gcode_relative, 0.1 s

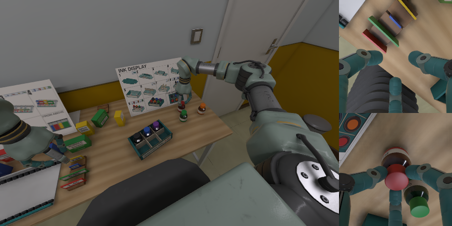R 561 -334 920, 0 0 -100, -99 -17 0, 28, tips 0 -21 147, 20 12 147, -19 11 147. L 402 254 1009, 0 0 -100, 96 -26 0, 39, tips 0 28 146, 24 -14 147, -24 -14 147. Base. Head -25 47. Camera 99 -34 1408, 62 -28 -73, -42 -91 0

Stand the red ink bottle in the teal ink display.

T1 G91 G1 X-0.2 Y-0.3 Z20.4 A0.0 B0.0 C0.0 S11.3
T1 M100 (index) -1.9 -1.3 -1.2
T1 M100 (middle) 2.0 -1.1 -0.4
T2 G91 G1 X0.0 Y0.0 Z0.0 A0.0 B0.0 C0.0 S39.1
